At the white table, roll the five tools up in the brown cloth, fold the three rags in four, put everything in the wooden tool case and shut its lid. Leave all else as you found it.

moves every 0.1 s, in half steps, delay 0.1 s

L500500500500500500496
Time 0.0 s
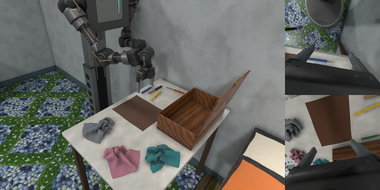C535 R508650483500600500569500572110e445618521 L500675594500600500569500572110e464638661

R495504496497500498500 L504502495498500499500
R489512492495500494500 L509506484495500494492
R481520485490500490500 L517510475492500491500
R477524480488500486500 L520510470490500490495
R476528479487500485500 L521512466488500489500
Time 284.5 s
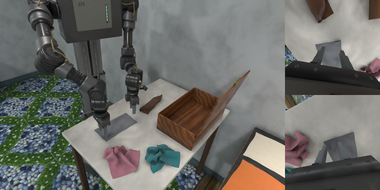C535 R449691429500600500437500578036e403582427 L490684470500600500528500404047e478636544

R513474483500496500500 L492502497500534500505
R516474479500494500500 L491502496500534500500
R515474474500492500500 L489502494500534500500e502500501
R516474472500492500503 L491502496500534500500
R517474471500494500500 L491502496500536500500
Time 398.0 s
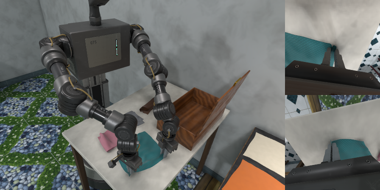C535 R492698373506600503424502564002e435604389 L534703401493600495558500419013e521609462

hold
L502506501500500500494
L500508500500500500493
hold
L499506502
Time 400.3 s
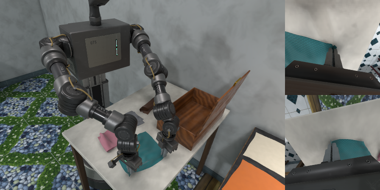C535 R492698373506600503424502564002e435604389 L534703401493600495558500419004e521609462

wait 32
R501494498 L499492502
R501484498498500499500 L498478503
R499470494497500498500 L497458500498498499500
R496460492496502495500 L492444501495496496500
R493448487495502494500 L486432499495494494500
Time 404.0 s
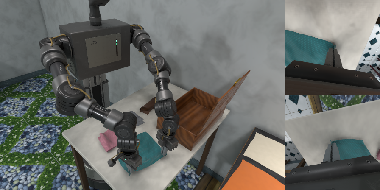C535 R492694372507600502424504564002e434603387 L534698401493600494559499419003e525604462

R492440481493504490500 L482426497493494492500
R493434477490504487500 L480424493492492491500
R490434477490504487500 L483424492490492493500
R490430477490504487500e453454476 L482424491490492493500
R491428478490504490500e458454483 L484422491490492493500
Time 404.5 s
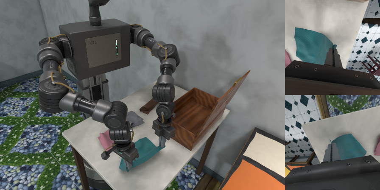C535 R490677367517598493427517566002e420592380 L529678399501599486564489424003e537586466

R491424478490504490500e458456486 L482422491492492491500
R491422478491502488500e457460487 L483422489492492491500e499444504
R491416476490502487500 L481420488489494492500e496438505
R491420478490502487500 L483420487489494492500e493446502
R492424481488502489500 L483426489490494493500e490452503
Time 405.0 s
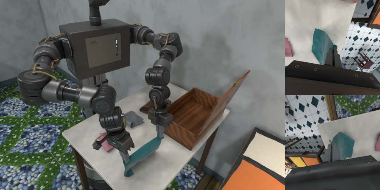C535 R488658361527595484431530566002e410582377 L525658397510597478567477429003e537573467

R495428484490502490500 L487430490492496491500
R495436486490502490500 L490436493492498491500
R497438488490502490500 L493436492492498491500
R496440489490500490500 L493440492490498493500
R496444492492500491500 L493446492492498494500
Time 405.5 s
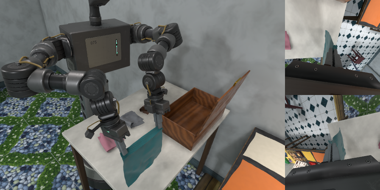C535 R486643358534591477435540564002e404576376 L522643395517594472567468433003e535564468

R498452493492500491500 L496454495494498495500
R498462496493500492500 L496462495495498494500
R500478497 L497478498
hold
hold
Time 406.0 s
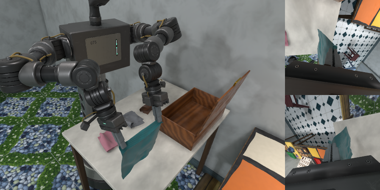C535 R486633356539588472437547561002e399572376 L521634393521592468566462436003e533558469

R500500500 L502500501
hold
hold
hold
hold
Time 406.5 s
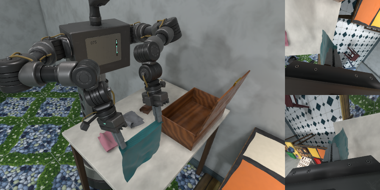C535 R486633356539588472437547561002e399571376 L521634394521592468566462435003e533558469

hold
hold
hold
hold
hold
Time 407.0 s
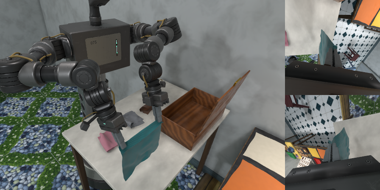C535 R486634356539588472437547562002e399572376 L521634393521592468566462435003e533558469

hold
hold
hold
hold
hold
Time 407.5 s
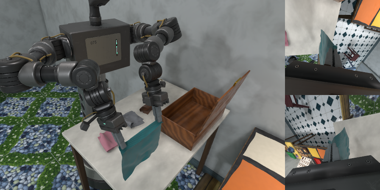C535 R486634356539588472437547562002e399572376 L521634393521592468566462435003e533558469

hold
hold
hold
hold
hold
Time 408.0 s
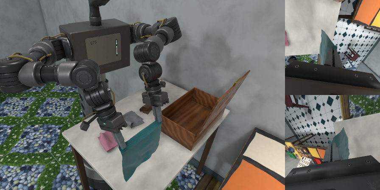C535 R486634356539588472437547562002e399572376 L521634393521592468566462435003e533558469

hold
hold
hold
hold
hold
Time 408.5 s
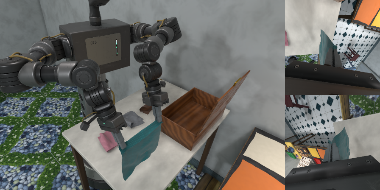C535 R486634356539588472437547561002e399572376 L521634393521592468566462435003e533558469

hold
hold
R503512500 L501510498499500502500
R503526500502500501500 L502522497500500503500
R501538498502500504500 L504532498
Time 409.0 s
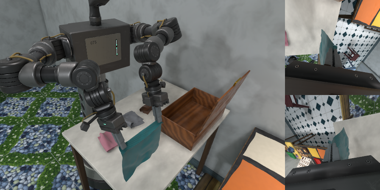C535 R486635356539588472437547562002e399572376 L521635393521592467567462436003e533558469

R501540498 L503538500502502504500
R496542505502500504500 L496540505
R487544513505500504500 L489542512502500504500
R479544521505500504500 L480544520502500504500e507520498
R473548525505500506500 L473546525504500505500
